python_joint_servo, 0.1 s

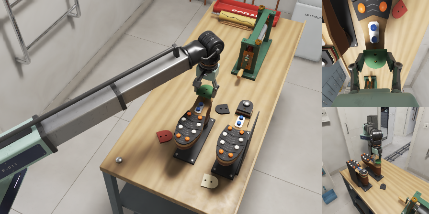R joints -37 100 229 229 0 -99 -34, 771 549 220, 1 0 -100, -95 32 -1, 58. Torso joints 623. Base. Camera 740 -410 1210, -10 65 -75, 99 13 -1
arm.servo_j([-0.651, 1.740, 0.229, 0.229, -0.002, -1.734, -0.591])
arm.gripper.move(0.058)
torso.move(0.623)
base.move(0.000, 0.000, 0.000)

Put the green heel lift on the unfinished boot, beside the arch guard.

arm.servo_j([-0.651, 1.731, 0.228, 0.228, -0.002, -1.724, -0.591])
arm.gripper.move(0.049)
